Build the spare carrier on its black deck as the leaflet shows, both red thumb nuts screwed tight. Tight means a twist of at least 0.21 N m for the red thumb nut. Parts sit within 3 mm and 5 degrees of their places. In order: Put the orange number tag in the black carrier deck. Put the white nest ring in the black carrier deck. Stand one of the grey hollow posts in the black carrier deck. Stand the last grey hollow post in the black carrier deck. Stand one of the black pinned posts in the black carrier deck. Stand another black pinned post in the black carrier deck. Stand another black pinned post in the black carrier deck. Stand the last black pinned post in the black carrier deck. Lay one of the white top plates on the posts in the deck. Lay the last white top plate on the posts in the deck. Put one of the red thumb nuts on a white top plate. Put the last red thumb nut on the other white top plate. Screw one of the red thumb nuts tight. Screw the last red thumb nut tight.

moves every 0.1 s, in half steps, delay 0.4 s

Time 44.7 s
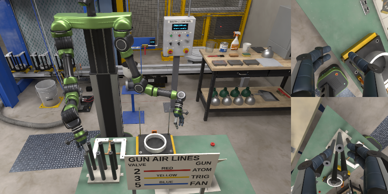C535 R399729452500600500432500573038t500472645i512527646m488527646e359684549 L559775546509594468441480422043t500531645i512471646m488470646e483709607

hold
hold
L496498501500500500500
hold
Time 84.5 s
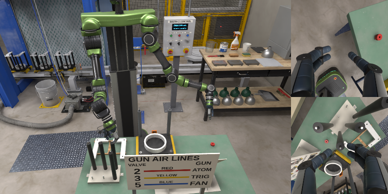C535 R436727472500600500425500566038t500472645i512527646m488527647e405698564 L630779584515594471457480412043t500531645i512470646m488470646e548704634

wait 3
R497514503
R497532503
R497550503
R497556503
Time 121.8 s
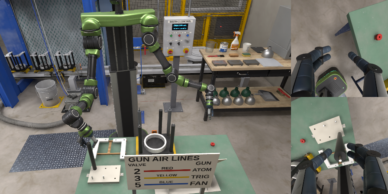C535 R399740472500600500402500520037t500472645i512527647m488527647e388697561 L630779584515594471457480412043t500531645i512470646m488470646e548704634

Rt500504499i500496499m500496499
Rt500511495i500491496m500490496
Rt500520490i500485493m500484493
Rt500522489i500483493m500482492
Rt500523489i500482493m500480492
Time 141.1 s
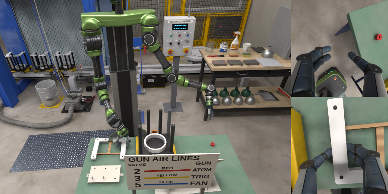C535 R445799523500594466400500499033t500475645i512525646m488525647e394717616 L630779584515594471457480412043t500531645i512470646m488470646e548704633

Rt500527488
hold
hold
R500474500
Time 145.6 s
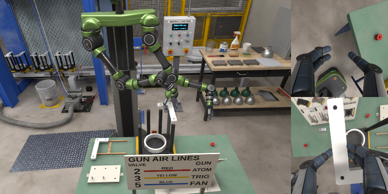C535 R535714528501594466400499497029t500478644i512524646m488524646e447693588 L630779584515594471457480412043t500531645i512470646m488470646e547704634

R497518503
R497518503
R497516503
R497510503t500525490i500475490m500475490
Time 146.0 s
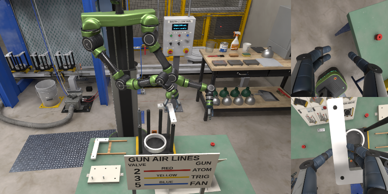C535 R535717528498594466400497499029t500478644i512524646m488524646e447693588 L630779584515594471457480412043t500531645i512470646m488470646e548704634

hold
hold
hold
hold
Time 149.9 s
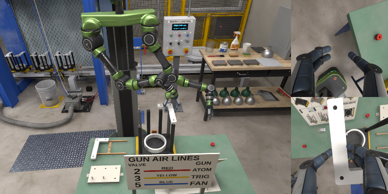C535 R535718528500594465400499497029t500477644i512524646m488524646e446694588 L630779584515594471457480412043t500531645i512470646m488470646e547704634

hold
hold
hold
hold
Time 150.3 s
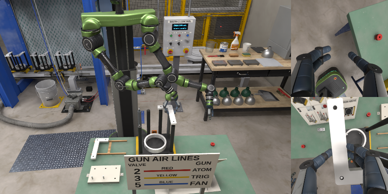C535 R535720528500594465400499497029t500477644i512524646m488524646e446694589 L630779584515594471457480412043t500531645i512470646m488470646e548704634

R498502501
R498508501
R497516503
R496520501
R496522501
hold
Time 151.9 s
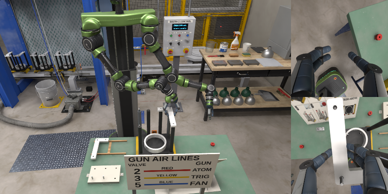C535 R535725528500594465400499497032t500475645i512524646m488525646e445695589 L630779584515594471457480412043t500531645i512470646m488470646e548704634

Ri500506501
Rt500495501
Rm500502501
R494480502i500501500
R491458502t500499500
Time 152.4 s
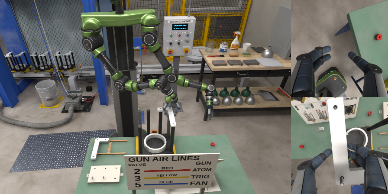C535 R535725528500594465400499497045t500469645i512531646m488531646e445695589 L630779584515594471457480412043t500531645i512470646m488470646e548704634

R465446499
R426450497
R391460496
R370464496499500498500
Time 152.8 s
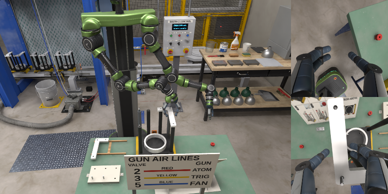C535 R535724528500594465400499497051t500465646i512534647m488534647e445695589 L630779584515594471457480412043t500531645i512470646m488470646e548704634

R359474495
R356486495497500500500
R357502496497502500500
R358516498
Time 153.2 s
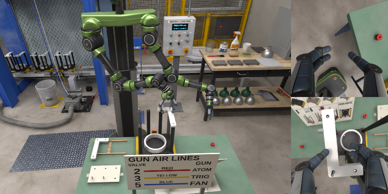C535 R523716527501594465400500497052t500465645i512534647m488534647e437700590 L630779584515594471457480412043t500531645i512470646m488470646e547704634

R360532499
R362546499
R367558498498500501500
R372566499
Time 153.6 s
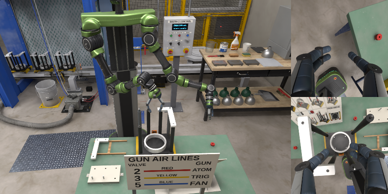C535 R501714526502593463400501497052t500465645i512534647m488534647e423708594 L630779584515594471457480412043t500531645i512470646m488470646e548704634

R377574500
R379578501500502500500
R382582501
R382582501
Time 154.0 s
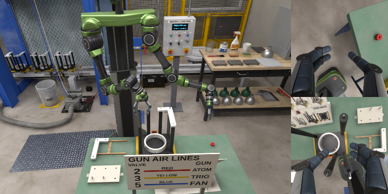C535 R478722526502593463400501498052t500465645i512534647m488534647e408714603 L630779584515594471457480412043t500531645i512470646m488470646e548704634

R382582501
R382582501
R382584501
R384584502
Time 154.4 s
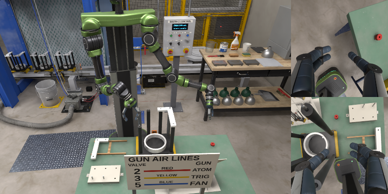C535 R459735525502593463400501498052t500465645i512534647m488534647e396717614 L630779584515594471457480412043t500531645i512470646m488470646e548704633

R384584502
R384582502501500502500
R384582500503502500500
R384582500504502502500
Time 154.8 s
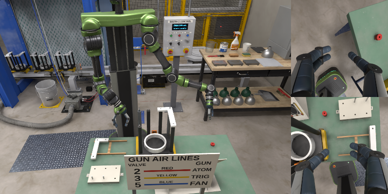C535 R440749525502593463400501498052t500465645i512534647m488534647e391717625 L630779584515594471457480412043t500531645i512470646m488470646e548703633

R384584500
R384584502503500503500
R386582503
R391578501503500503500
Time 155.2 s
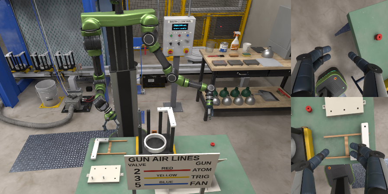C535 R421762525502593464400501498052t500465645i512534647m488534647e392716630 L630779584515594471457480412043t500531645i512470646m488470646e548703633

R406566501
R426550500
R452532502
R474516501
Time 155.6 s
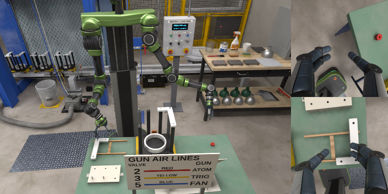C535 R402776525501594465400500498052t500465645i512534647m488534647e394716628 L630779584515594471457480412043t500531645i512470646m488470646e548703633

hold
hold
hold
hold
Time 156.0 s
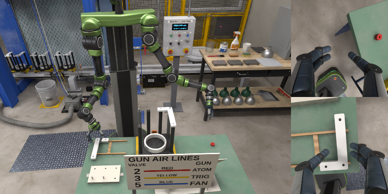C535 R391785524501594466400500498052t500465645i512534647m488534647e394717625 L630779584515594471457480412043t500531645i512470646m488470646e548703633

hold
R498518501499502498500
R500538503
R498556504
R498564504
R497560503
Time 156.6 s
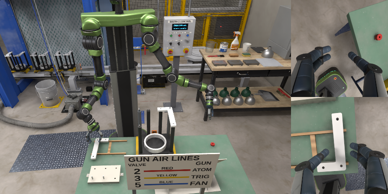C535 R390785524500594466400499498052t500465645i512534647m488534647e394717625 L630779584515594471457480412043t500531645i512470646m488470646e548703633

R498550501
R498530501
R498516501
hold
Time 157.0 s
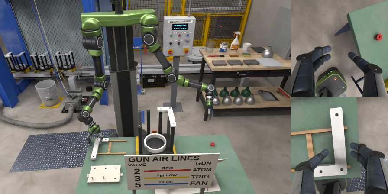C535 R390794525500594466400500499052t500465645i512534647m488534647e394717623 L630779584515594471457480412043t500531645i512470646m488470646e548703633

hold
hold
Rt500504500i500496500m500495500
Rt500512500i500488500m500488500
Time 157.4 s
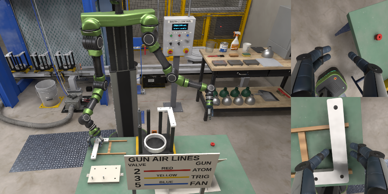C535 R390799525500594466400500499052t500465645i512534647m488534647e393717622 L630779584515594471457480412043t500531645i512470646m488470646e548703633

Rt500512500i500488500m500488500
Rt500505500i500496500m500496500
Rt500507498i500495499m500494498
Rt500518493i500487495m500486495
Rt500528487i500478492m500478492
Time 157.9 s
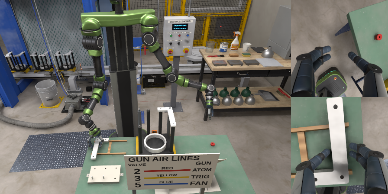C535 R390799525500594466400500499038t500472646i512527647m488527647e393717622 L630779584515594471457480412043t500531645i512470646m488470646e548703633

R498498501t500528487i500478492m500477492
Rt500528487i500476491m500476491
Rt500527488m500475491
hold
hold
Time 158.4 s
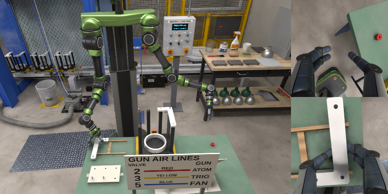C535 R390799525500594466400500499029t500477644i512524646m488524646e393717622 L630779584515594471457480412043t500531645i512470646m488470646e548703633

R504478502
R511452501
R530422501
R547402499
R561388500
R567382501
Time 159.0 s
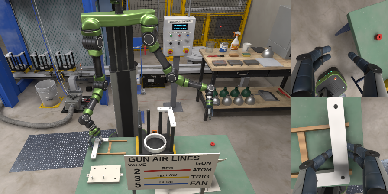C535 R391798525500594466400500499029t500477644i512524646m488524646e394717623 L630779584515594471457480412043t500531645i512470646m488470646e548703633

R569380501
R572380501
R572380501
R575380502
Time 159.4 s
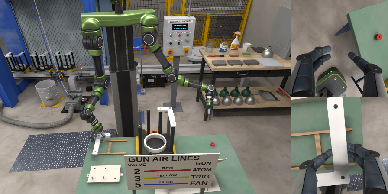C535 R399782524500594466400500499029t500477644i512524646m488524646e394716628 L630779584515594471457480412043t500531645i512470646m488470646e548703633

R575382502
R577382500502498499500
R578384502
R579384503
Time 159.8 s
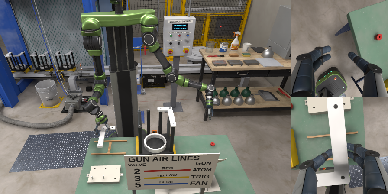C535 R411762525500594466400499499029t500477644i512524646m488524646e393716630 L630779584515594471457480412043t500531645i512470646m488470646e548703633

R581384502499498498500
R584386502
R588390504
R593396504
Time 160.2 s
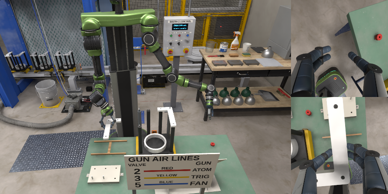C535 R424743524500594466400499499029t500477644i512524646m488524646e392717623 L630779584515594471457480412043t500531645i512470646m488470646e548703633

R602404505
R607416505
R619436506502498499500
R626458508
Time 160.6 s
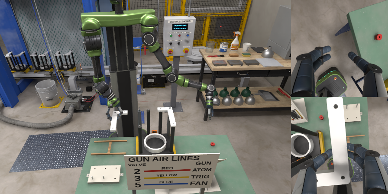C535 R438725525500594466400499498029t500477644i512524646m488524646e396717612 L630779584515594471457480412043t500531645i512470646m488470646e548703633

R628482511
R623500511
R596514510
R565520508
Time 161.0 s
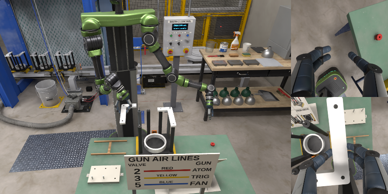C535 R457712525500594466400499498029t500477644i512524646m488524646e405714600 L630779584515594471457480412043t500531645i512470646m488470646e548704633

R532516504
hold
hold
hold
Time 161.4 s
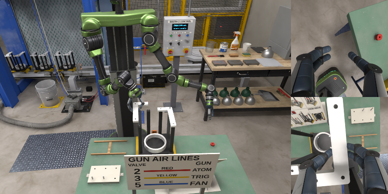C535 R476712527500594466400499497029t500477644i512524646m488524646e413712597 L630779584515594471457480412043t500531645i512470646m488470646e548704634

R497498503t500526489
hold
hold
hold
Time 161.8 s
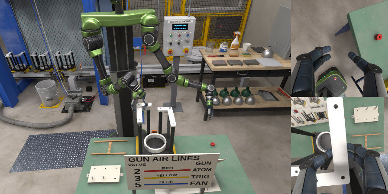C535 R479714527501594466400500497029t500477644i512524646m488524646e413712597 L630779584515594471457480412043t500531645i512470646m488470646e548704634

hold
R498504501500500503500
R498512501500502506500
R498516501
R498518501
R497520503
R497520503
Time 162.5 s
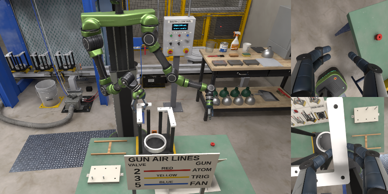C535 R479715527499594466400498497029t500477644i512524646m488524646e413712597 L630779584515594471457480412043t500531645i512470646m488470646e548704634

R497518503
R497516503
R497510503
hold
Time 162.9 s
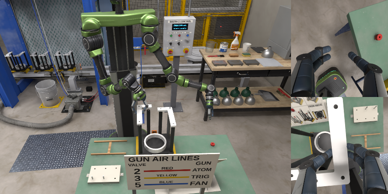C535 R479718527498594466400497498029t500477644i512524646m488524646e413712598 L630779584515594471457480412043t500531645i512470646m488470646e548704634

hold
hold
R498500501
R498502501
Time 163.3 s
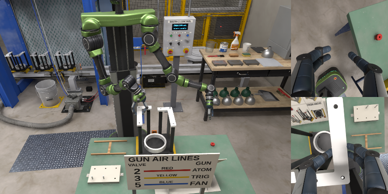C535 R479721527498594466400497498029t500477644i512524646m488524646e412713599 L630779584515594471457480412043t500531645i512470646m488470646e548704634

R498508501
R497516503
R497522503
R497522503
R497516503
hold
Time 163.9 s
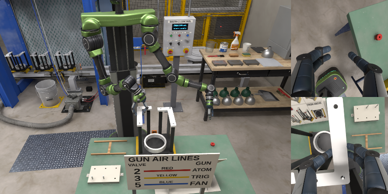C535 R479722527498594466400497498029t500477644i512524646m488524646e411713600 L630779584515594471457480412043t500531645i512470646m488470646e548704634

hold
hold
Rt500513496i500487496m500487496
R498498501t500500501i500499500m500499500
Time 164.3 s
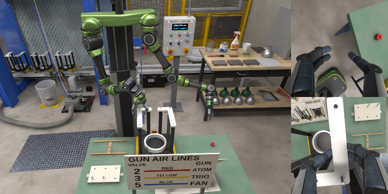C535 R479725527498594466400497498029t500477644i512524646m488524646e410713601 L630779584515594471457480412043t500531645i512470646m488470646e548704633

Rt500499500i500501500m500501500
Rt500498500i500503500m500503500
Rt500497500i500503500m500503500
Rt500492500i500508500m500508500
Rt500492500
Rt500494501
Rt500497501
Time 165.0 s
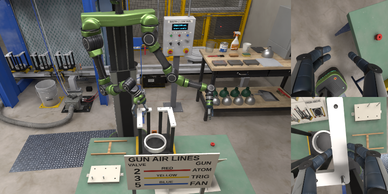C535 R479725527498594466400497498036t500474645i512527646m488527647e410713601 L630779584515594471457480412043t500531645i512470646m488470646e548704633

R496486501t500502500i500498500m500497500
R496466501t500511498i500492499m500491499
R497438500t500502500i500499500m500499500
R498416501t500510498i500492499m500492499
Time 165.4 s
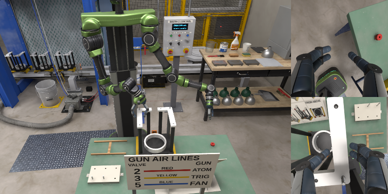C535 R479725527498594466400497498050t500466645i512533646m488534647e410713601 L630779584515594471457480412043t500531645i512470646m488470646e548704633

R498412501t500497501i500500501m500501501
R498422501
R498446501m500503500
R497470503
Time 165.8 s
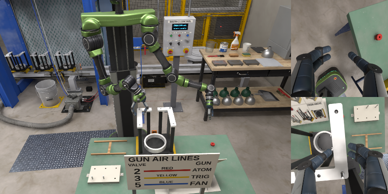C535 R479717527498594466400497498039t500472645i512529646m488529646e413712598 L630779584515594471457480412043t500531645i512470646m488470646e548704633

Ri500501500
hold
hold
hold
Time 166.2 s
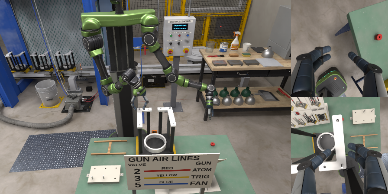C535 R479707527498594466400497498042t500470645i512529647m488529646e417710593 L630779584515594471457480412043t500531645i512470646m488470646e548704634

B502503500
B509511500
B518522500
B527532500
B533540500
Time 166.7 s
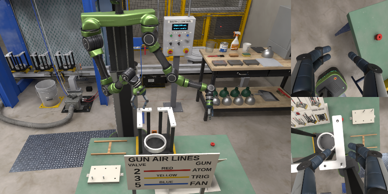C535 R479707527498594466400497498042t500470645i512529647m488529646e418710593 L630779584515594471457480412043t500531645i512470646m488470646e548704633

B537544499
B538545499
B536542500
B530536500
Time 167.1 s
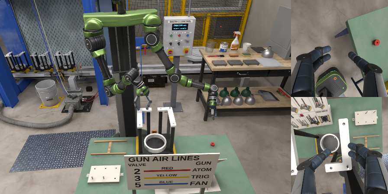C535 R490706521499594466400498498042t500470645i512529647m488530646e432710586 L641778578516594471457480412043t500531645i512470646m488470646e563703626

B522528500
B514517500
hold
hold
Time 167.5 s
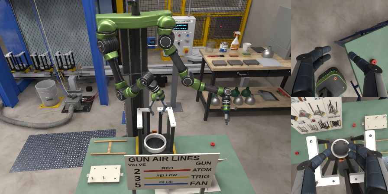C535 R514707508498594466400497498042t500470645i512529647m488530646e453710575 L664780566515595471457480412043t500531645i512470646m488470646e583704615

hold
hold
R506500498
hold
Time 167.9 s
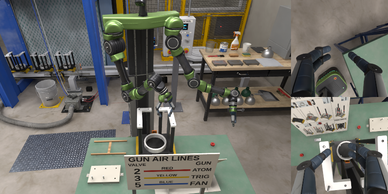C535 R521707505498594466400497498042t500470645i512529647m488530646e458710572 L671780563515595471457480412043t500531645i512470646m488470646e588704612

hold
hold
hold
hold
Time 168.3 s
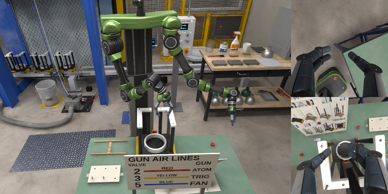C535 R520707506498594466400497498042t500470645i512529647m488530646e458710572 L670779563515594471457480412043t500531645i512470646m488470646e589703612

hold
hold
hold
L480502486502496499500
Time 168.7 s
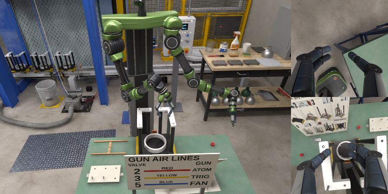C535 R520707505498594466400497498042t500470645i512529647m488530646e458710572 L670779563515594471457480412043t500531645i512470646m488470646e588704612

L457506471503492500500
L431512451503488497500
L414516437503484495500
L401520427505480496500
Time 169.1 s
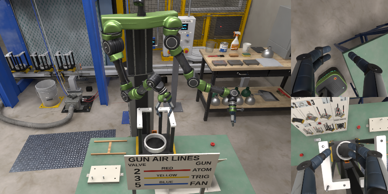C535 R520707505498594466400497498042t500470645i512529647m488530646e458710572 L671779563515594471457480412043t500531645i512470646m488470646e588704612

L395522421506480500500
L394522419508478506500
L396522418512480511500
L397522420516480515500
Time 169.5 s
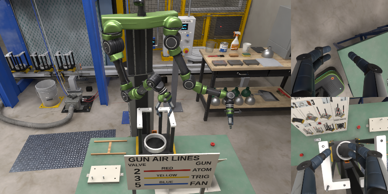C535 R520707505498594466400497498042t500470645i512529647m488530646e458710572 L660782554519595474463483409043t500531645i512470646m488470646e574710611

L401522421518480521500
L407520425521480524500
L417516431522482526500
L431514444518486521500
